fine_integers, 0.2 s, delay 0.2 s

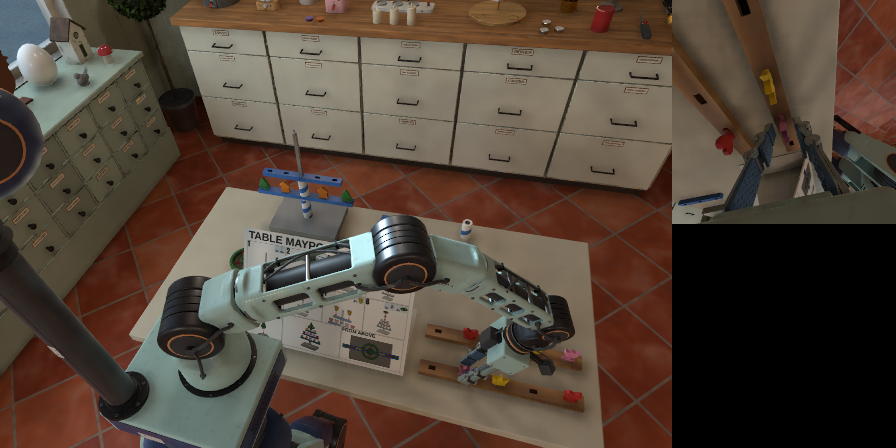R 240 -469 49, 0 41 -91, -100 0 0, 34. Base. Camera -293 -397 1065, 64 25 -72, 29 -95 -8
24034,-46891,4922,-19891,19892,4239,3363,0,0,0

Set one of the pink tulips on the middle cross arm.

24027,-46853,4486,-19926,19936,4184,3364,-1,-26,-1
